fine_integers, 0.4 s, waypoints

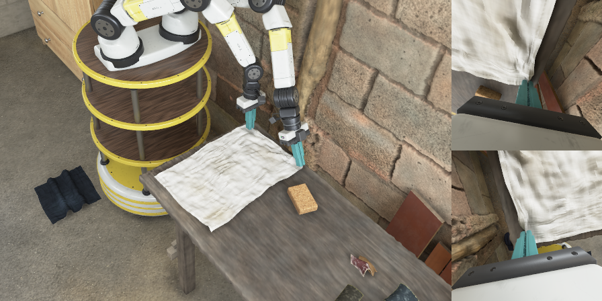R 535 176 14, 11 -4 -99, 6 -100 4, 2. L 799 211 17, 47 1 -88, -8 100 -3, 2. Camera 1625 -768 1379, -55 42 -73, 58 82 3
53502,17641,1414,30962,984,1654,226,79914,21121,1716,-1188,26471,-189,197

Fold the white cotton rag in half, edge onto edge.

53562,17281,1662,30970,985,1661,0,79929,20851,1931,-1183,26511,-100,0
